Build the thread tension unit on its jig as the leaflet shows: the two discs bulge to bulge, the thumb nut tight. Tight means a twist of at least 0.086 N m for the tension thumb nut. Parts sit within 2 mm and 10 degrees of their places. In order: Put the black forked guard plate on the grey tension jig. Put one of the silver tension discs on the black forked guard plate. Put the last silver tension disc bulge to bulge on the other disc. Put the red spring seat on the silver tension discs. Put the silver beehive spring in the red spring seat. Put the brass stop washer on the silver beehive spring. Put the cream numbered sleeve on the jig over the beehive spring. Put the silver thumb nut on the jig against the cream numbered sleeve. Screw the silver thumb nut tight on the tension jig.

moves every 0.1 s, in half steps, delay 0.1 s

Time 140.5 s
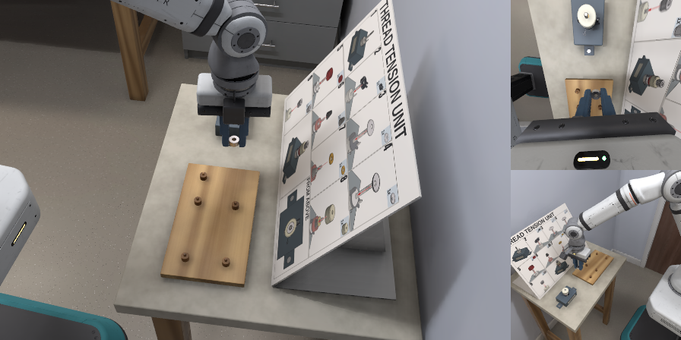C551 R498661393500600499599500511017e424556360

R497488595500394500500
R497490586501394498500
R496496574501394498500
R499508555500394500500
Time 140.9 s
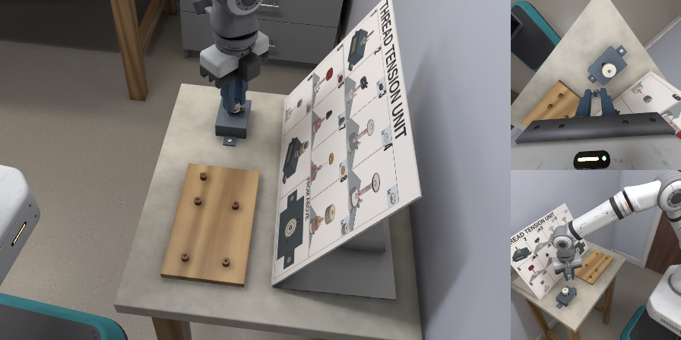C551 R497659412500600499564501577017e426560369

R498520539500400500500
R500522522502432501500
R500516509503468499500
R500508500500490500500
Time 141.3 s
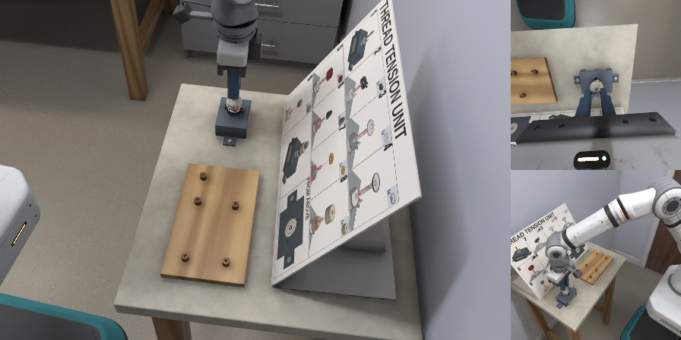C551 R497662422500600500503500600017e428563374

hold
R500500500500500500500
hold
hold
hold
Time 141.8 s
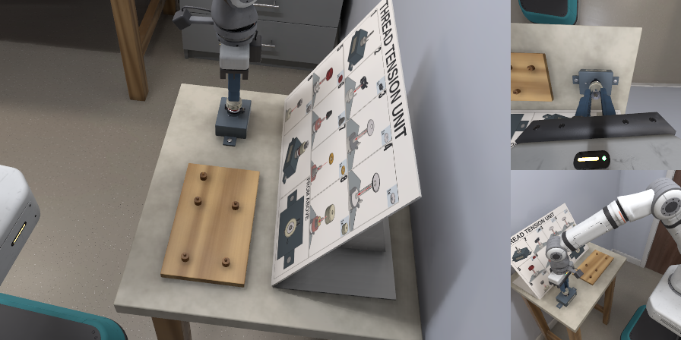C551 R497663422500600500498500600017e428563374

hold
R498502499
R498504499
R498504499
R500506500
R500506500
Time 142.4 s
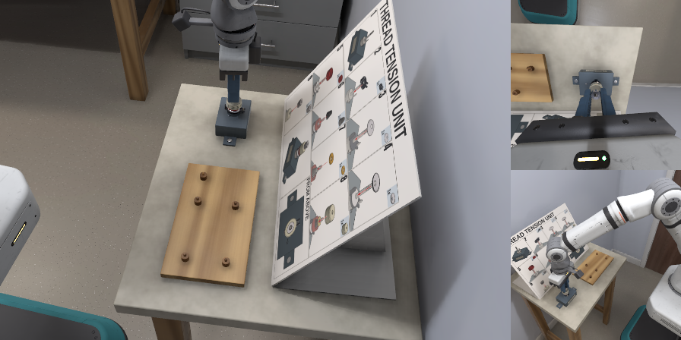C551 R497664422500600500498500600017e428563374

R500506500
hold
hold
R498502499500546500500
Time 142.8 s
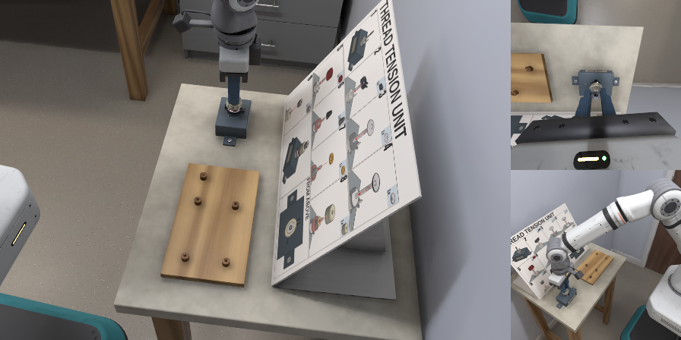C551 R497665422500600500498500600017e429564375

R498502499500594500500
R500502500500616500500
R500502500502618501500
R500502500502620501500
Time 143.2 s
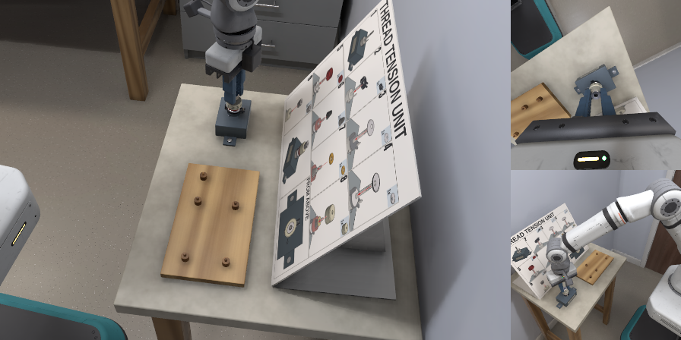C551 R497665422500600500558500582017e429564375

R500502500502620501500
R500502500500620500500
R500502500500620500500
R500502500502618501500
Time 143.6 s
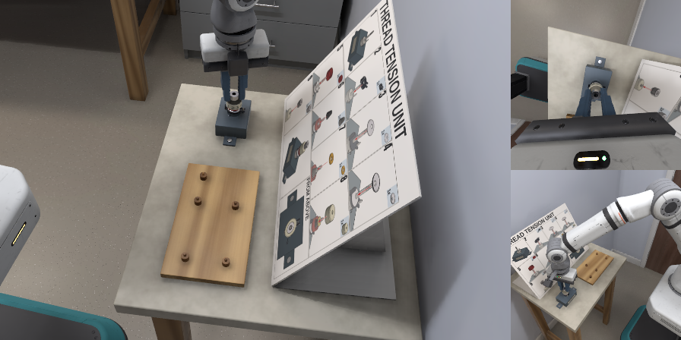C551 R497665422500600500600500509017e429564375

R500502500502618501500
R500502500501620503500
R500502500501620503500
R500502500502618501500
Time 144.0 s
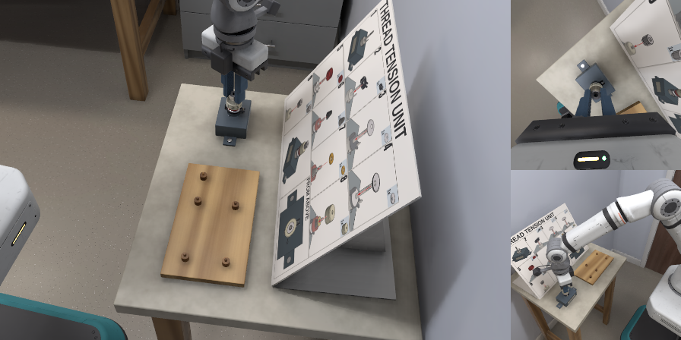C551 R497665422500600500572500431017e429564375

R500502500502618501500
R500500500502618501500
R500500500502618501500
R500500500502618501500
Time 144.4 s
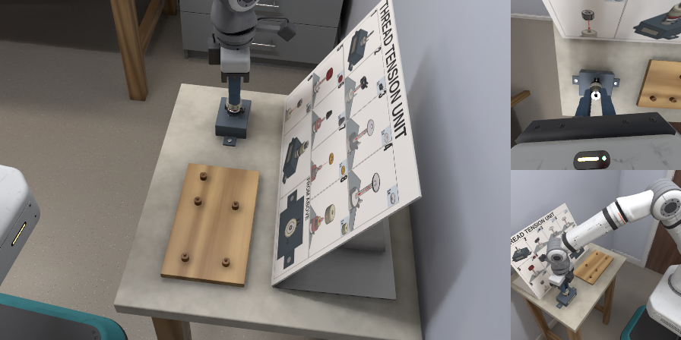C551 R497665422500600500496500400017e429564375

R500500500502620501500
R500500500502620501500
R500500500502618501500
R498500499502618501500
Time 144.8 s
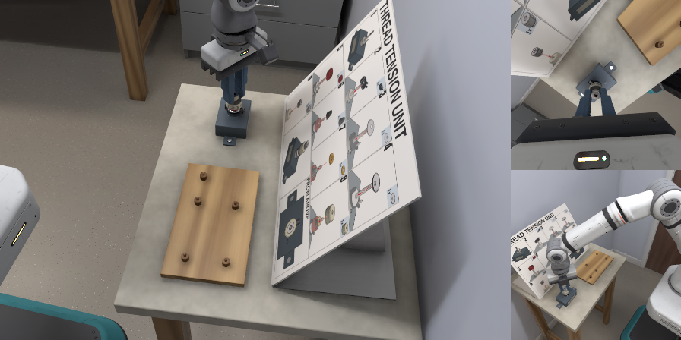C551 R497665422500600500421500438017e429564375

R498500499502618501500
R498500499502618501500
R498500499502610501500
R498500499500570500500
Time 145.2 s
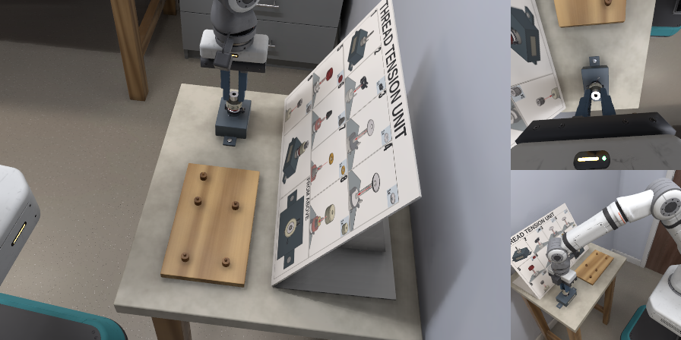C551 R497665422500600500402500518017e429564374

R498500499500528500500
hold
hold
R498500499499500502515
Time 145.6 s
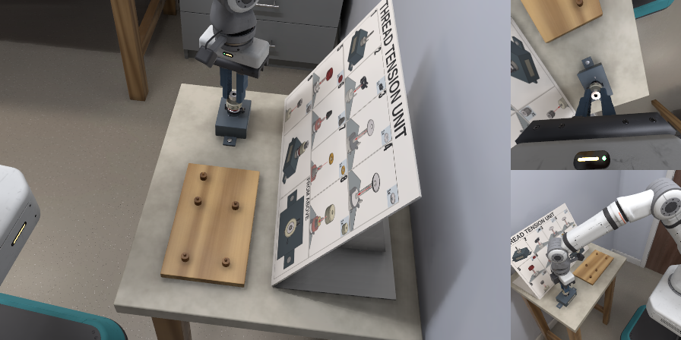C551 R497665422501600501408500539017e428563374

R498500499499500502507
hold
R500500500
hold
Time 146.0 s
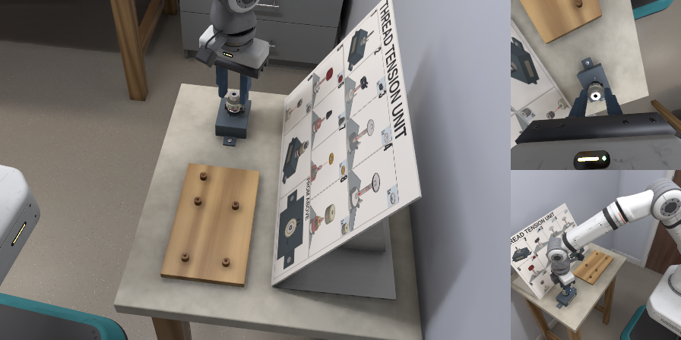C551 R497665421500600500408500539032e429564374

hold
hold
hold
R500500500500492500500
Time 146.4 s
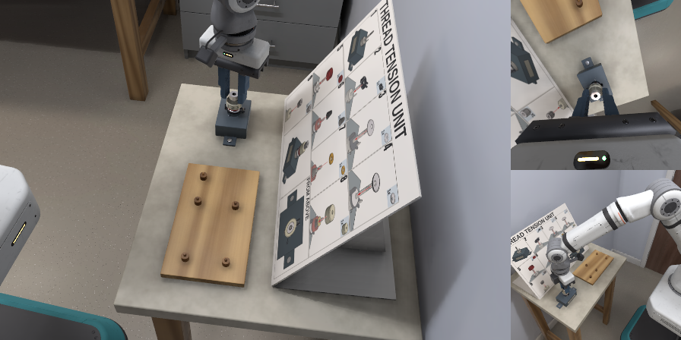C551 R497665421500600500408500539024e429564375

R500500500500452500500
R500500500498408499500
R500500500499386497500
R500500500500382500500
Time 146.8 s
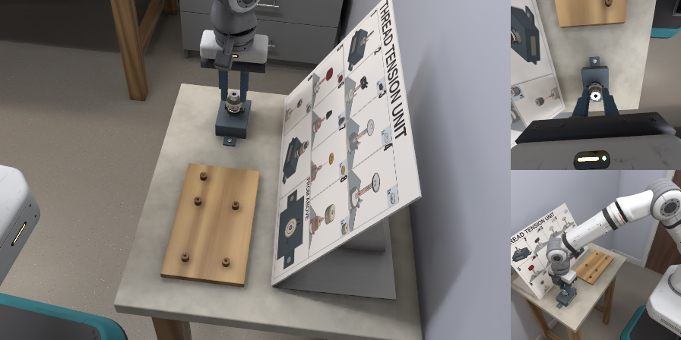C551 R497665421500600500400500496024e429564375

R500498500500382500500
R502500501500382500500
R500500500500382500500
R500500500498382499500
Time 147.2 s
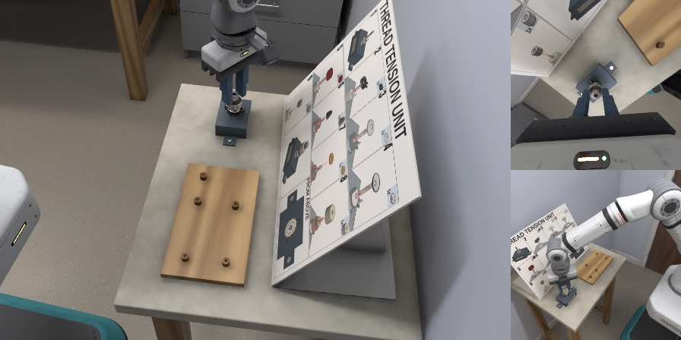C551 R497665422500600500437500422024e429564375

R500498500498382499500
R499498502500382500500
R500500500500382500500
R500500500500382500500
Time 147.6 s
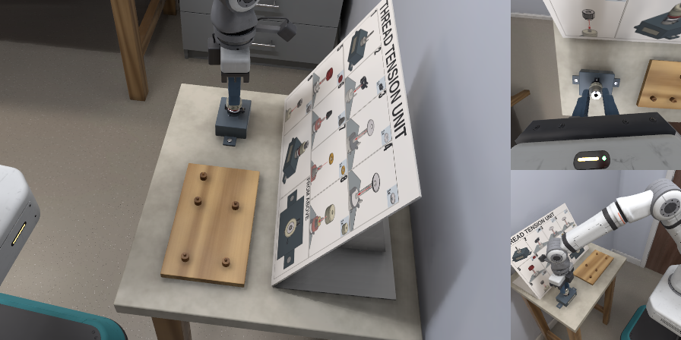C551 R497665422500600500517500401024e429564375

R500500500498380499500
R500500500498380499500
R498500499500382500500
R498500499500382500500
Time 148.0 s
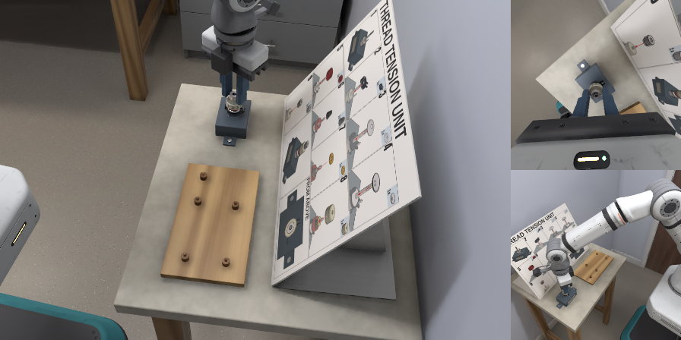C551 R497665422500600500586500449024e429564375

R500498500501382498500
R500498500501382498500
R500500500498382499500
R500500500498382499500
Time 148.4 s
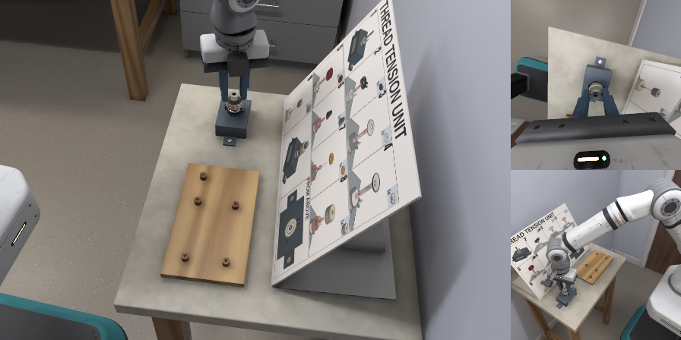C551 R497665422500600500595500531024e429564375

R500500500500382500500
R500500500500382500500
R500500500501382498500
R500500500499388497500
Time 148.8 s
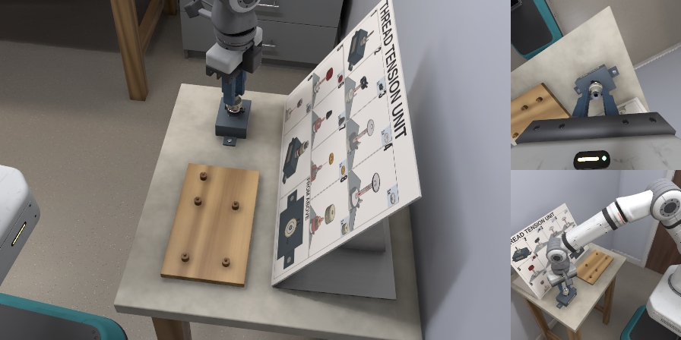C551 R497665422500600500539500592024e429564375

R499498497500428500500
R500498500500472500500
hold
hold
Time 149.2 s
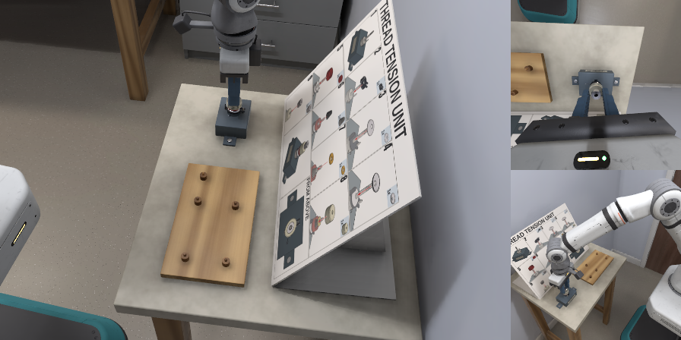C551 R497665422500600500497500600024e429564375

R498500499500500500476
hold
R500500500
hold
R500500500500508500500
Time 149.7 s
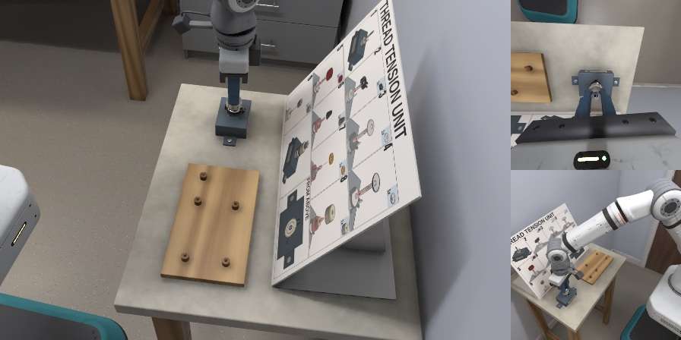C551 R497665422500600500497500600017e429564375

R500500500500548500500
R500500500500592500500
R500500500500614500500
R500500500502618501500
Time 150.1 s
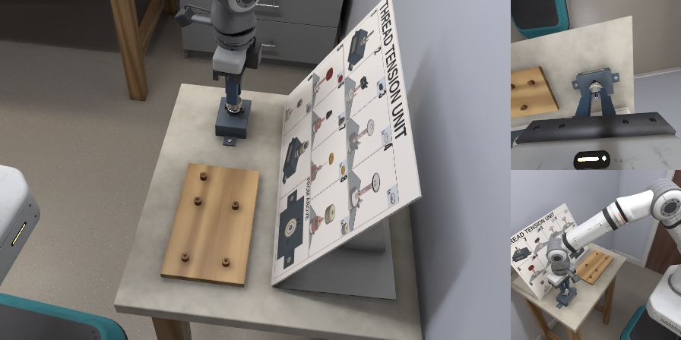C551 R497665422500600500530500595017e429564375

R500500500502618501500
R500500500502618501500
R500500500502618501500
R500500500502620501500
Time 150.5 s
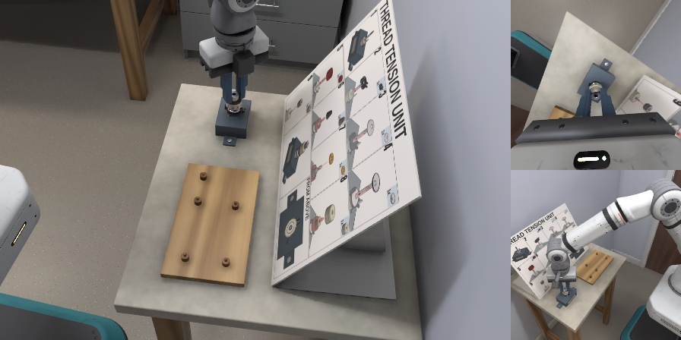C551 R497665422500600500591500540017e429564375

R498500499501620503500
R498500499501618503500
R498500499499618502500
R498500499500618500500
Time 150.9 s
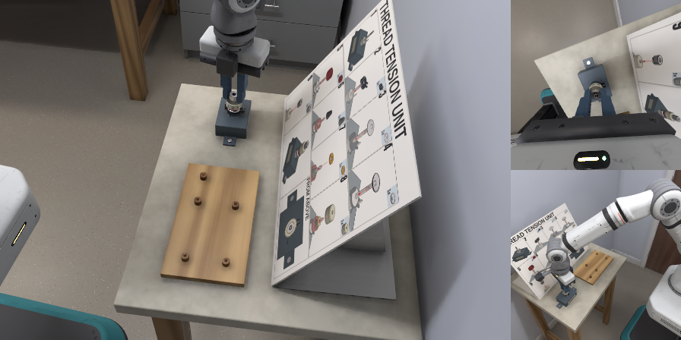C551 R497665422500600500590500457017e429564375

R498500499502618501500
R498500499502618501500
R498500499501618503500
R498500499501618503500
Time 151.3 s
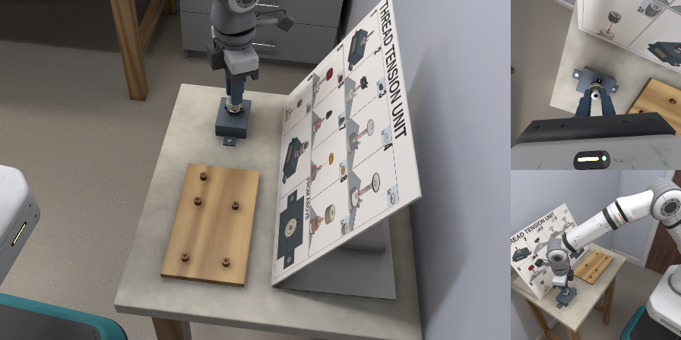C551 R497665422501600500527500404017e429564375

R498500499502620501500
R498500499502620501500
R498500499502618501500
R498500499502618501500
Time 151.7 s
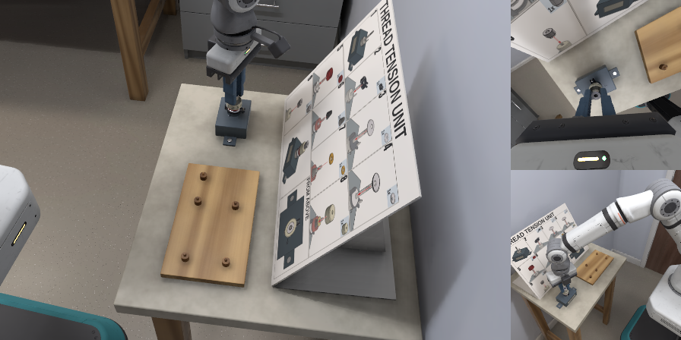C551 R497665422500600500445500417017e429564375

R500500500502618501500
R500500500502618501500
R500500500500618500500
R500500500500612500500
